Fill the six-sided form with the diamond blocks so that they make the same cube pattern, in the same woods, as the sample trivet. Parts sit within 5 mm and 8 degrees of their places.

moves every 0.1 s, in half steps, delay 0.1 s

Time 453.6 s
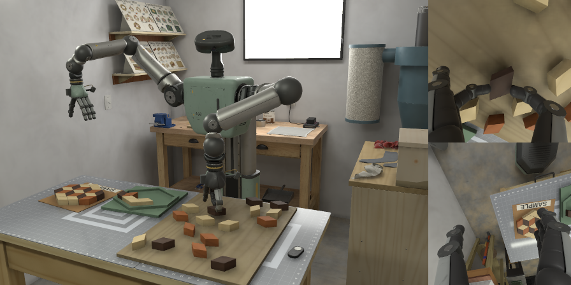C514 R337575710500600500581500442126t500425645i523574647m500574647r477574647e393495763 L498643583500600500522500402030t500526629i523410639m500479630r477409638e564539592

L486454511500512502500t500496499i500504502r500499499
L467462518500520500500i500505503e470470502
L446474528500530498500
L424482539500534498500
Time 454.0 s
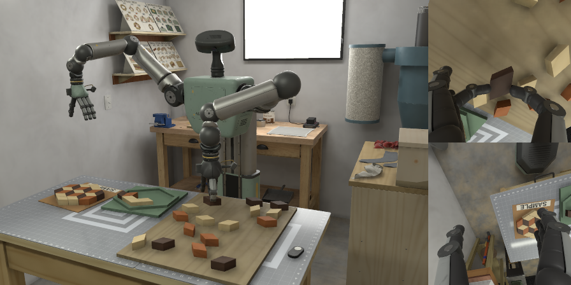C514 R338575711500600500581501442126t500425645i523574647m500574647r477574647e393495763 L492634585499600500510500401029t500526629i523414641m500479631r477411640e562534592

L409486545500536500500
L402488551500536502500
L402490553500536502500e398486511
L406492550500534500500
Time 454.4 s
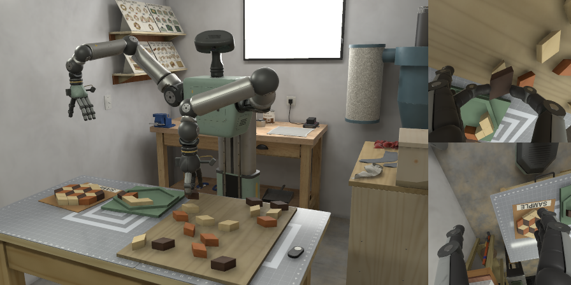C514 R337575710500600500581500442126t500425645i523574647m500574647r477574647e393495763 L473632595500600500484500401029t500525629i523416642m500479631r477412640e544530592

L404494550498536502500
L404500550500536502500
L403500548500534500500
L403502548500534500500e398502543
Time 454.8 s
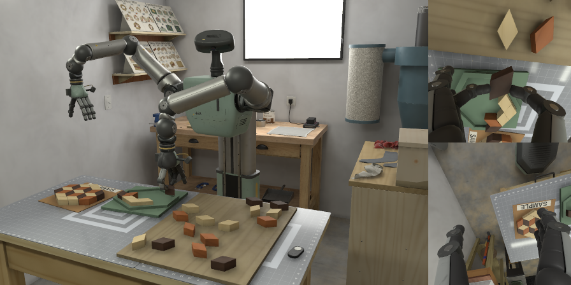C514 R337575711500600500581500442126t500425645i523574647m500574647r477574647e393495763 L451631606500600500458500409029t500525629i523416642m500479631r477412640e522529597

L406506550498536502500e404500550
L411508547498536502500e412508551
L417510544500534502500e416516552
L431512535500532502500
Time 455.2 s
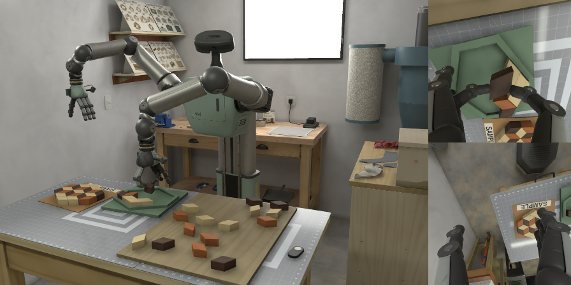C514 R337575711500600500581500442126t500425645i523574647m500574647r477574647e393495763 L430633616500600500435500424029t500525629i523416642m500479631r477412640e501529607

L450514528500530502500
L470510516498522500500
L485506509498512500500
L495502505500504502500
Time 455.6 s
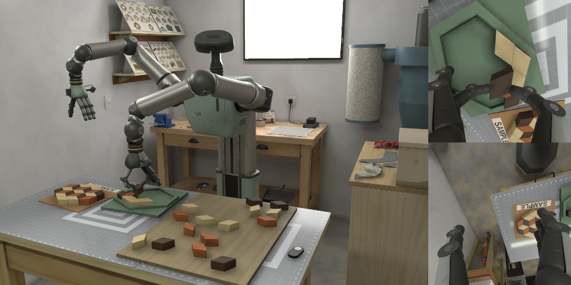C514 R337575711500600500581500442126t500425645i523574647m500574647r477574647e393495763 L420636621500600500422500437029t500525629i523416642m500479631r477412640e490532616

hold
hold
hold
hold
hold
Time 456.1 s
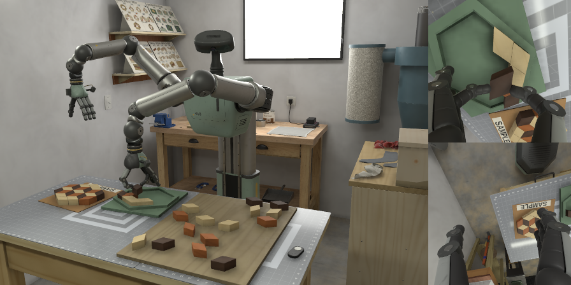C514 R337575711500600500581500442126t500425645i523574647m500574647r477574647e393495763 L419636621499600500422500438029t500525629i523416642m500479631r477412640e489532616

hold
L506498501
hold
hold
hold
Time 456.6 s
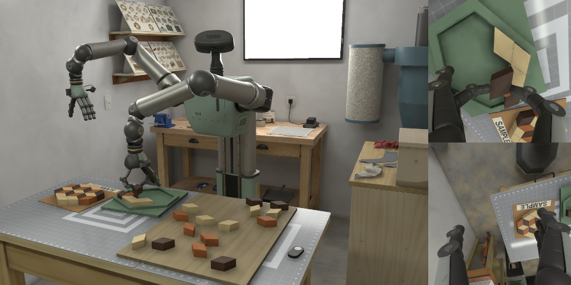C514 R337575711500600500581500442126t500425645i523574647m500574647r477574647e393495763 L419636622499600500422500438029t500525629i523416642m500479631r477412640e489532616

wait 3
L504504501
L505512503500502500500
L505516503
L504518501
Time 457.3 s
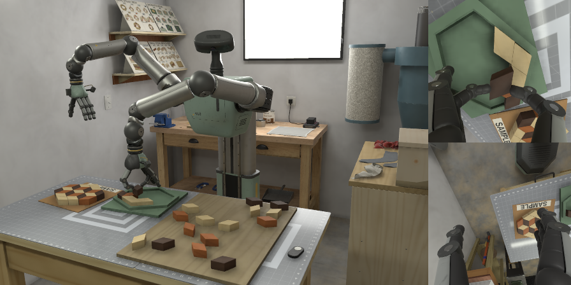C514 R337575711500600500581500442126t500425645i523574647m500574647r477574647e393495763 L420637622499600500421500438029t500525629i523416642m500479631r477412640e489533616

L502520500
L500522500
L500518500
L502514500
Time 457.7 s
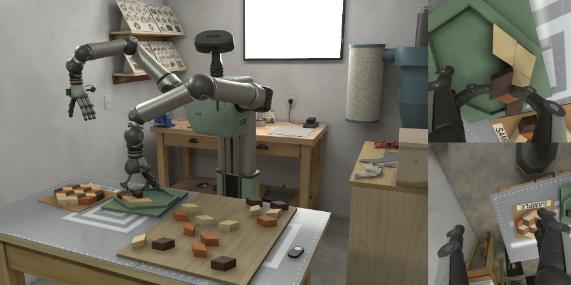C514 R337575711500600500581500442126t500425645i523574647m500574647r477574647e393495763 L419642622500600500421500439029t500525629i523416642m500479631r477412640e488536616

L502508500
hold
L504500501
hold
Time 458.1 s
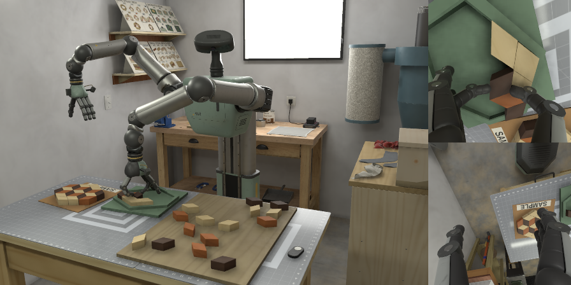C514 R337575711500600500581500442126t500425645i523574647m500574647r477574647e393495763 L419644622500600500421500439029t500525629i523416642m500479631r477412640e487538616

hold
hold
L502498500t500498499m500503499r500498499
Lt500500501m500501500r500499500
L502496500t500501500m500499500
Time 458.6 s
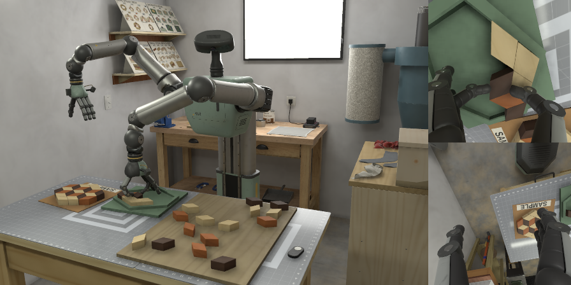C514 R337575711500600500581500442126t500425645i523574647m500574647r477574647e393495763 L419644622499600500421500439029t500525629i523416642m500478631r477411640e487538616

L502494500
L506486501500498500500t500502500i500498499m500497500r500498499
L512478500t500505500i500490494m500494500r500493495
L522470488500494500500t500505500i500487491m500493500r500491493
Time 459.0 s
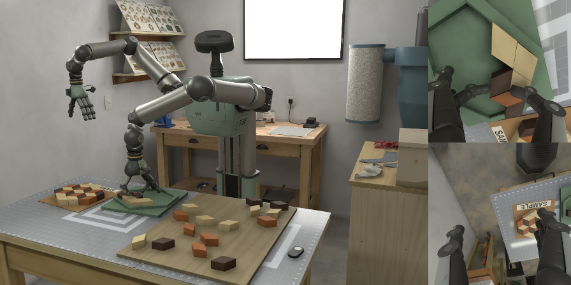C514 R337575711500600500581500442126t500425645i523574647m500574647r477574647e393495763 L419643621500600500422500438032t500527629i523414641m500477631r477411640e487537616

L536468475500490500500i500488491r500491493
L556472461500490500500i500491493r500493494
L572478450500490500500i500494495r500494495
L581484442500488500500i500496497r500495496
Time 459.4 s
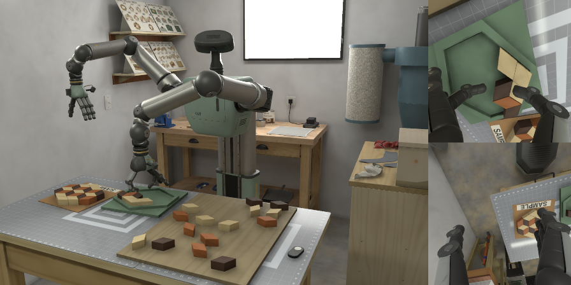C514 R337575711500600500581500442126t500425645i523574647m500574647r477574647e393495763 L428637615500600500426500433043t500531629i523400631m500471631r477401633e495533611

L584488440500488500500e570484461
L584490440500488500500e571484466
L586492439500488498500e573490468
L587494441502488498500e572494472
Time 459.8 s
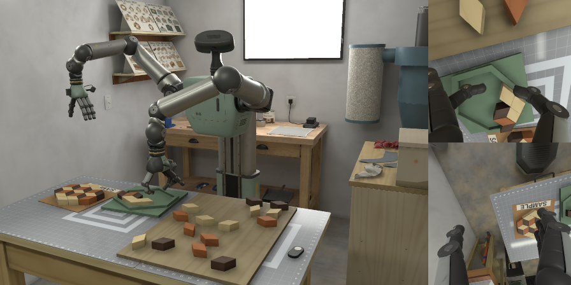C514 R337575711500600500581500442126t500425645i523574647m500574647r477574647e393495763 L446635602499600500432499426043t500531629i523397629m500471631r477397629e512529601

L588496439502488500500
L586498439500488500500
L586498439500486498500
L584498440500488500500e574518480
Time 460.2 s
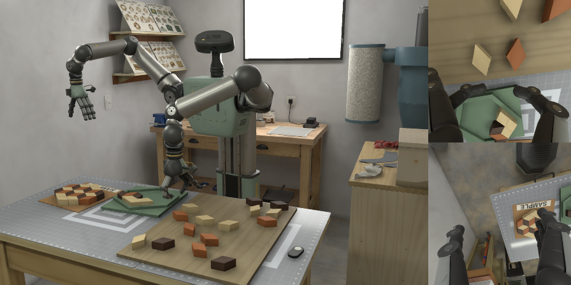C514 R337575711500600500581500442126t500425645i523574647m500574647r477574647e393495763 L464634588500600500439500421043t500531629i523397629m500471631r477398629e529528595

L584500440500488500500e574524482
L588504439500488498500e569516489
L586504439500488498500e562508497
L586504439500488500500e564518496
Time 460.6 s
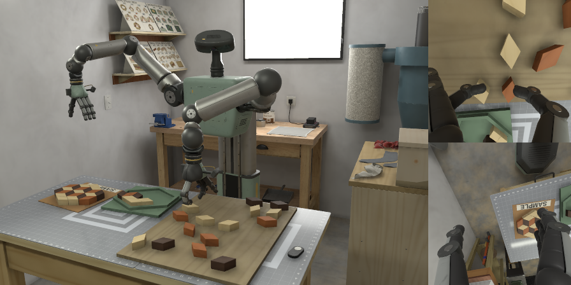C514 R337575711500600500581500442126t500425645i523574647m500574647r477574647e393495763 L482634575500600500447500415043t500531629i523397629m500471631r477398629e546531592

L585506442500488500500e564528496
L581510444498488500500
L576512447498488500500
L563512456500488498500
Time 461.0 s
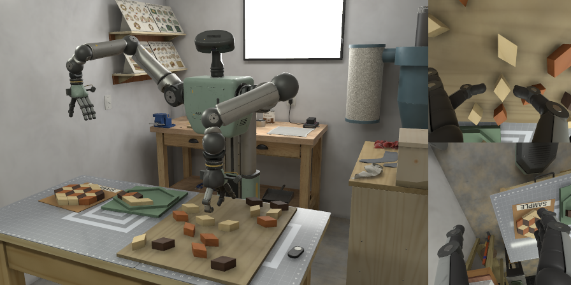C514 R338575711500600500581500442126t500425645i523574647m500574647r477574647e393495763 L499636562500600500455500411043t500531629i523397629m500471631r477398629e560535592

L547514467500488498500
L529512480
L519508490500496500500
hold
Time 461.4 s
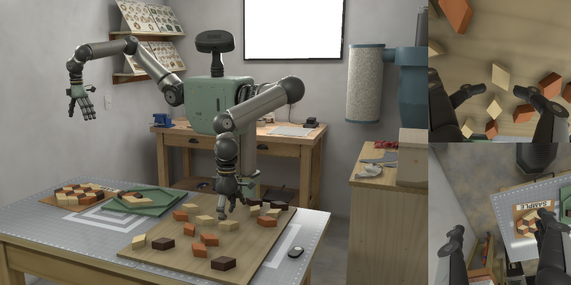C514 R338575710500600500581500442126t500425645i523574647m500574647r477574647e393495763 L508639555500600500461500408043t500531629i523397629m500471631r477398629e566538592

hold
L500498502
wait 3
L500500502
hold
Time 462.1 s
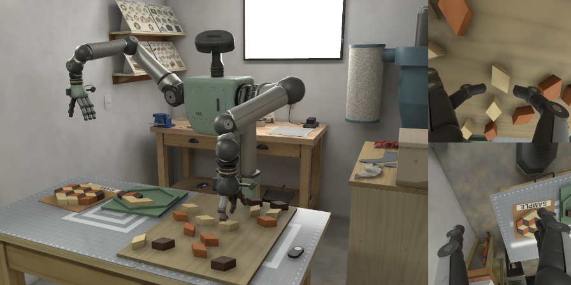C514 R338575710500600500581500442126t500425645i523574647m500574647r477574647e393495763 L509640555500600500461500408043t500531629i523397629m500471631r477398629e566538592

L500498502
L500498502
hold
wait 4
L500512502498500500500
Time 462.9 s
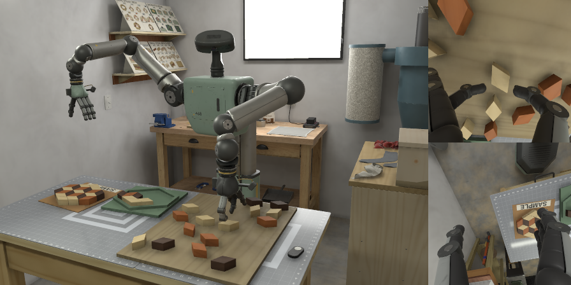C514 R338575710500600500581500442126t500425645i523574647m500574647r477574647e393495763 L508640555500600500461500408043t500531629i523397629m500471631r477398629e566538592

L500526500e497526494
L500528500
L502522502t500497500m500502500
L502512502t500494500m500506500
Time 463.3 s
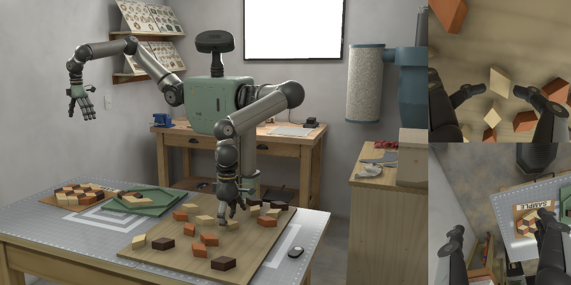C514 R338575710500600500581500442126t500425645i523574647m500574647r477574647e393495763 L508645555500600500461500408043t500531629i523397629m500471631r477398629e566542591

L502506502t500494500
Lm500506500
Lt500497500m500506500
Lt500502499m500501499
Lt500500499i500501501m500503498r500501501
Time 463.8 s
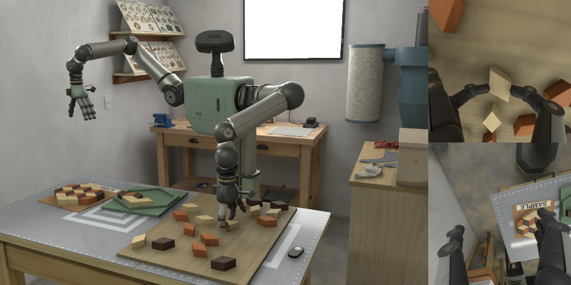C514 R338575711500600500581500442126t500425645i523574647m500574647r477574647e393495763 L508646555500600500461500408032t500526630i523397629m500477632r477398629e565543591

Lt500499498i500504504m500505497r500504504
Lt500497499i500506505m500506498r500506505
Li500507506r500507505
Lt500497499i500506505r500506505
Li500505504r500507505
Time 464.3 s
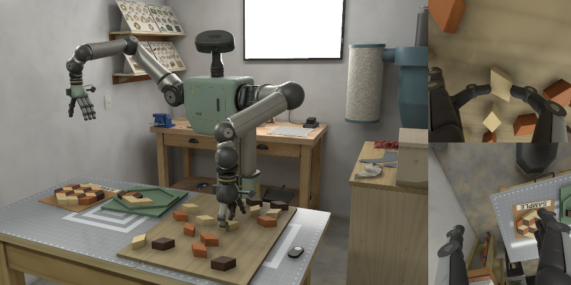C514 R338575711500600500581500442126t500425645i523574647m500574647r477574647e393495763 L508646555500600500461500408030t500526629i523403634m500479630r477403634e565543591

L502496502i500503502r500506504
L502490502r500503502
L502474502t500496499r500503502
L501460504
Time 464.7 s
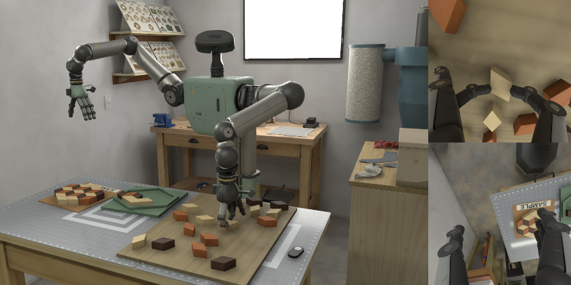C514 R337575710500600500581500442126t500425645i523574647m500574647r477574647e393495763 L508645555500600500461500408030t500526629i523409639m500479630r477410639e566543591

L495454507500502500500
L488454512500504500500
L471464528500508500500
L451476542500510500500
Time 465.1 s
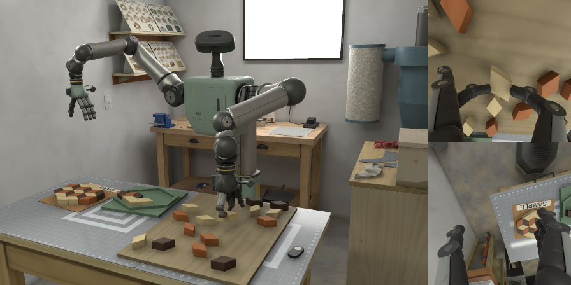C514 R338575711500600500581500442126t500425645i523574647m500574647r477574647e393495763 L507636556500600500460500408029t500526629i523411640m500479631r477412640e567539592

L433484557500512500500
L419488568500512500500e442486495
L414490573500512500500e428486495
L412490573500512500500e426488497
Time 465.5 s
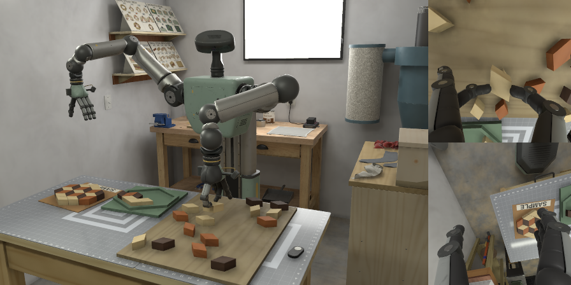C514 R338575710500600500581500442126t500425645i523574647m500574647r477574647e393495763 L493633568500600499452499412029t500526629i523411640m500479631r477412640e559536591

L412492575502512500500e425492500
L414494573502512502500e419496503
L416496573500512502500e418498507
L416496573500512500500e415498512
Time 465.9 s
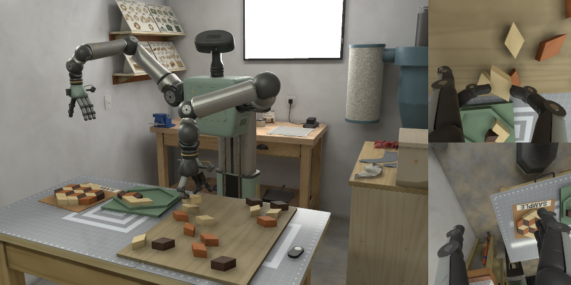C514 R337575711500600500581500442126t500425645i523574647m500574647r477574647e393495763 L474631583500600500445500417029t500526629i523411640m500479631r477412640e543534591

L414496573500512500500e410500517
L414498573500512502500e410502521
L416500573500512502500e411504527
L416502573500512502500e409506533
